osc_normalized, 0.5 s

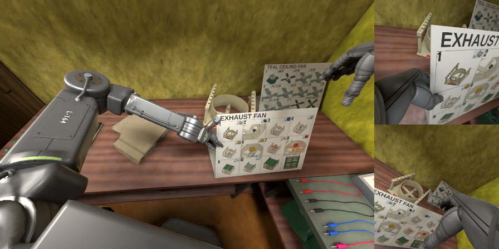R 458 -240 1251, 0 0 -100, 100 0 0, 81, tips 13 -10 103, 18 89 104, 3 90 105, -11 90 102, -24 88 86. L 452 -45 949, -11 -78 -62, -83 -27 49, 0, tips 13 -33 103, 17 -43 104, 4 -43 105, -10 -43 102, -23 -40 92. Base. Head 14 49. Camera 129 18 1417, 64 16 -75, 24 -97 0

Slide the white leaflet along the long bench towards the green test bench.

[-0.001, 0.003, 0.001, 0.000, 0.000, 0.000, -1.00, 0.000, 0.000, 0.000, 0.000, 0.000, 0.000, 0.000, 0.000, 0.000, 0.000, 0.000, 0.000, 0.000, 0.000, 0.000, 0.060, -0.180, 0.001, 0.000, 0.000, 0.000, 1.00, 0.000, 0.000, 0.000, 0.000, 0.000, 0.000, 0.000, 0.000, 0.000, 0.000, 0.000, 0.000, 0.000, 0.000, 0.000, 0.000, 0.000, 0.000, 0.000, 0.000]
